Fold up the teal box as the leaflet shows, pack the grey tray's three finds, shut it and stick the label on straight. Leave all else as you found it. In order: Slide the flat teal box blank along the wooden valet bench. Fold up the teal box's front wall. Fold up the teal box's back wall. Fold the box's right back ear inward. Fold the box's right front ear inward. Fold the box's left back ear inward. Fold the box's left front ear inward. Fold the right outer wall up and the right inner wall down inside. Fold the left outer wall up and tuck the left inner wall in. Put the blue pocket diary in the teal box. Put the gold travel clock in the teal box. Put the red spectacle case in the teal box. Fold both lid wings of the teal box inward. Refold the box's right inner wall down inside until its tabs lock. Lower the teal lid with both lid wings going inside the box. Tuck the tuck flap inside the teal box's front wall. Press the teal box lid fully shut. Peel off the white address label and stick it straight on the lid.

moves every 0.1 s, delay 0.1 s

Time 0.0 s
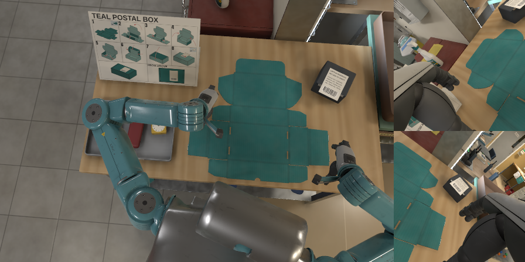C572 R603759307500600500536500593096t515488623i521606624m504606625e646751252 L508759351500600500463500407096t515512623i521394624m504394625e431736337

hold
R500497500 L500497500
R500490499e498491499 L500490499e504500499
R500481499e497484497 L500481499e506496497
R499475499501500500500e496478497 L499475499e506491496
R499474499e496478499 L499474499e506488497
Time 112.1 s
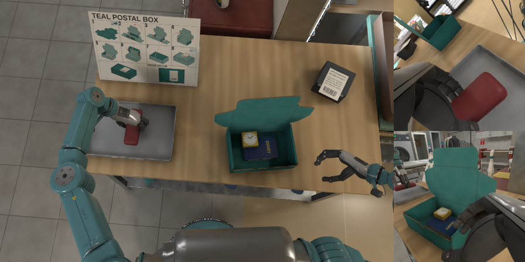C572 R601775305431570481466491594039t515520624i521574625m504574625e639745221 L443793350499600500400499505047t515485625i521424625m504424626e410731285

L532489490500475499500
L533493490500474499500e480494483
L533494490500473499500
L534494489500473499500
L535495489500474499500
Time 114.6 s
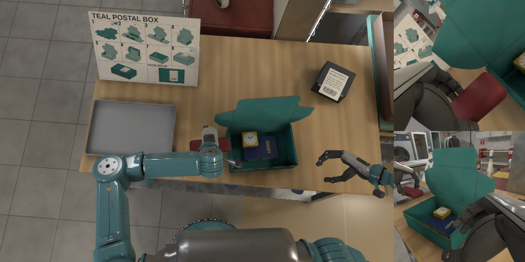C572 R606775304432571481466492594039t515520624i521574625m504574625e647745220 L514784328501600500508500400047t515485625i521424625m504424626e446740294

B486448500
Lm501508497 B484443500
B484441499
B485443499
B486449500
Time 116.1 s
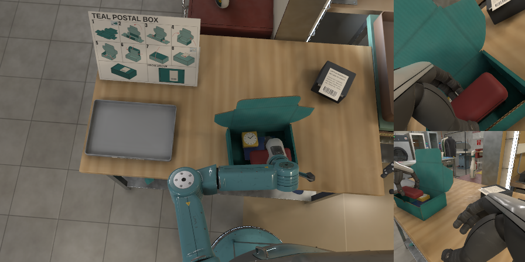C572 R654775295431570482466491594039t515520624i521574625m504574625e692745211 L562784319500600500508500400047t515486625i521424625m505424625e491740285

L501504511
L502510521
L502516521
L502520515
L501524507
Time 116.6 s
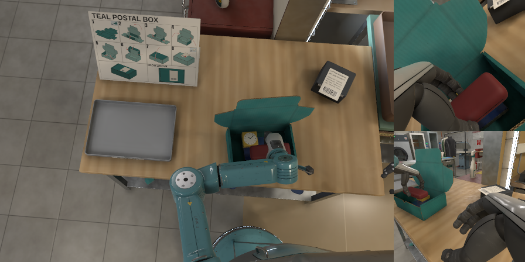C572 R654775295431570482466491594039t515520624i521574625m504574625e692745211 L563788325500600500508500400047t515486625i521424625m505424625e493741285

L500526502
L500525500
L500520500e501506497
L500516500
L500511500
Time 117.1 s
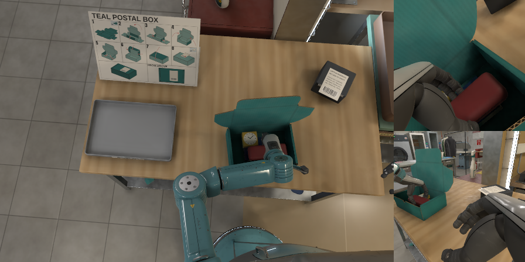C572 R654775295431570482466491594039t515520624i521574625m504574625e692745211 L563801327500600500508500400047t515486625i521424625m505424625e495746283

L500506499
L500502499
hold
L500501500
Rt500497500i500504500m500503500 Lt501485498i499509499m500506499
Rt500494500i500506500m500506500 Lt500495500i500503500m500502500
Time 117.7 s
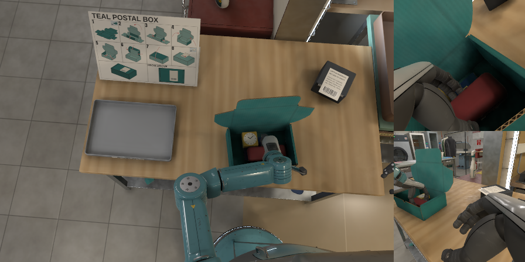C572 R654775295431570482466491594039t515520624i521574625m504574625e692745211 L563803327500600500508500400047t515485625i521424625m505424625e495747282

Lt500501500i500499500m500499500
Lt500501500i500499500m500499500
Lt500502500i500498500m500498500
Lt500502500i500498500m500498500
Lt500504500i500496500m500496500
Lt500502500i500497500m500497500
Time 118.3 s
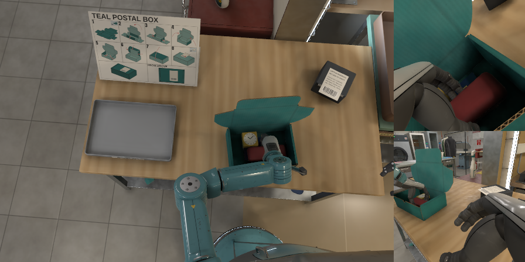C572 R654775295431570482466491594051t515514624i521579625m504580625e692745211 L563804327500600500508500400053t515489625i521421626m504421625e495747282

L500500500
Lt500499500i500499500
L500498500
L500490500m500499500
L500479500
L500471500
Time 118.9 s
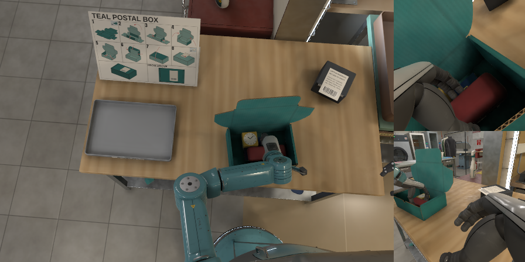C572 R654775295431570482466491594051t515514624i521579625m504580625e692745211 L563802327500600500508500400056t515489625i521418626m504418625e495747283

L500467501
L500467500e498483508
R498499501501499500500 L496468500500502500500
R487494509506493499500 L479472500502511499500
R474489517512486497500 L461477499504520498500
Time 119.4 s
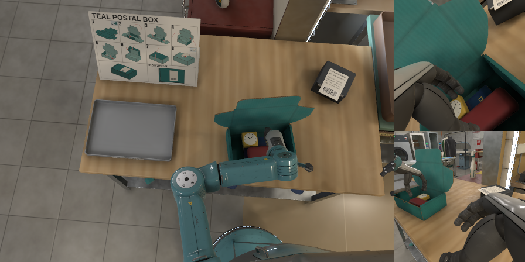C572 R654775295431570482466491593051t515514624i521579625m504580625e692745211 L563786327500600500507500400056t515489625i521418626m504418625e493739286

R466487521514482496500 L450480498505525498500e429482476
R466486521515481497500 L449481497506527497500e429479467
R467486521515482497500 L455481497506527497500e439478464
R468487521515482497500 L461482498505526498500
R468487521515482497500 L468482500505526498500
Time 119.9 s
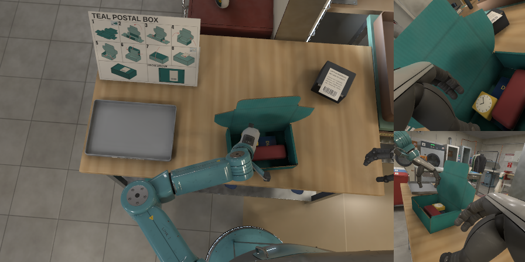C572 R637768306443580480436472572051t515514624i521579625m504580625e695743233 L538774326507599509460511409056t515489625i521418626m504418625e455728270

R468486521515482497500 L475483501505527497500
R467486521515482497500 L482483501505527497500
R467486521515482497500 L486483502506526498500
R467486521515482497500 L489484503506526498500
R467486521515482497500 L491484503506527498500
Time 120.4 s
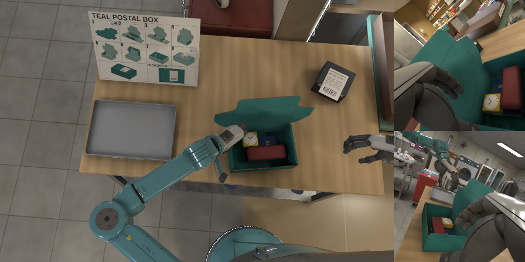C572 R622762316453587485417462541051t515514624i521579625m504580625e689747252 L528765327515598513427520435056t515489625i521418626m504418625e446720261

R467486521515482497500 L492484503505527497500
R467486521515482497500 L493484502505527497500
R467487520515482497500 L493484502506527497500
R467487520515483497500 L493484502506527498500
R468487520516482497500 L493484502506527498500
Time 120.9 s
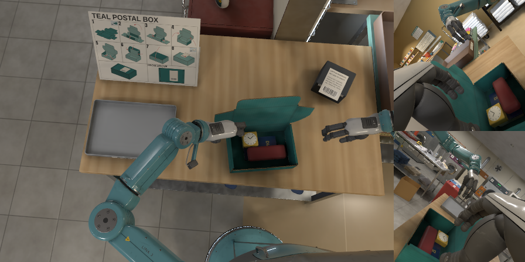C572 R605755328462592495408462500051t515514624i521579625m504580625e673748275 L524757329527595513407529478056t515489625i521418626m504418625e447721262

R470487519514483498500 L494484502506525497500e514498518
R481492511509490499500 L496490502503516498500
R493497504504497499500 L499496501501506500500
hold
R501500500500500500500
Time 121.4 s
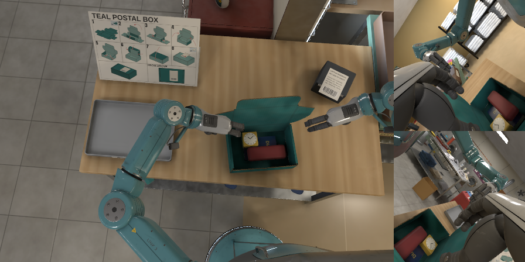C572 R593750335466594505409468472051t515514624i521579625m504580625e660743287 L522750329534594510406533512056t515489625i521418626m504418625e452721268

R500500500 L500501500500500500500
hold
R499501502500499500500 L500501503501502500500t500497500i500503500m500503500
R495505517503491500500 L503505518503509501500i500502500m500501500
R489509532506482500500 L506509534505517502500t500500499i500501500
